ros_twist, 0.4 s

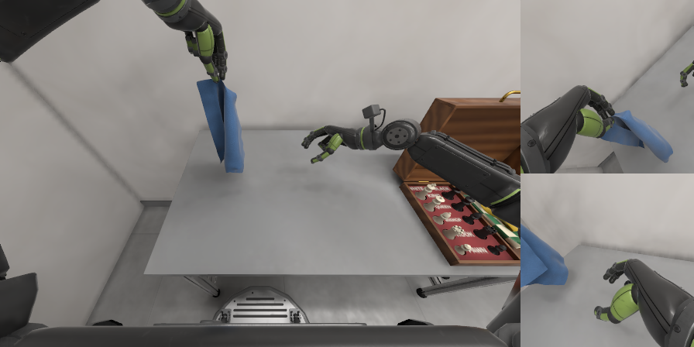R 512 -160 164, -11 71 -70, 99 16 0, 56, tips 15 11 124, 24 82 125, 6 83 125, -10 40 66, -21 39 59. L 515 96 384, 10 -2 -99, -97 23 -10, 0, tips 16 -43 123, 24 -57 125, 5 -55 124, -10 -43 56, -22 -42 51. Base. Head 0 49. Camera 101 -1 530, 66 0 -75, 0 -100 0

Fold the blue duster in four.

right_twist: {linear: {x: 0.000, y: 0.000, z: 0.000}, angular: {x: 0.00, y: 0.00, z: 0.00}}
right_gripper: {position: 0.057}
right_thumb: {thumb_x: 0.000, thumb_y: 0.000, thumb_z: 0.000}
right_index: {index_x: 0.000, index_y: 0.000, index_z: 0.000}
right_middle: {middle_x: 0.000, middle_y: 0.000, middle_z: 0.000}
right_ring: {ring_x: 0.000, ring_y: 0.000, ring_z: 0.000}
right_little: {little_x: 0.000, little_y: 0.000, little_z: 0.000}
left_twist: {linear: {x: -0.001, y: -0.001, z: -0.001}, angular: {x: 0.03, y: 0.01, z: -0.44}}
left_gripper: {position: 0.000}
left_thumb: {thumb_x: 0.000, thumb_y: 0.000, thumb_z: 0.000}
left_index: {index_x: 0.000, index_y: 0.000, index_z: 0.000}
left_middle: {middle_x: 0.000, middle_y: 0.000, middle_z: 0.000}
left_ring: {ring_x: 0.000, ring_y: 0.000, ring_z: 0.000}
left_little: {little_x: 0.000, little_y: 0.000, little_z: 0.000}
cmd_vel: {linear: {x: 0.000, y: 0.000}, angular: {z: 0.000}}
head: {pan: 0.00, tilt: 0.00}
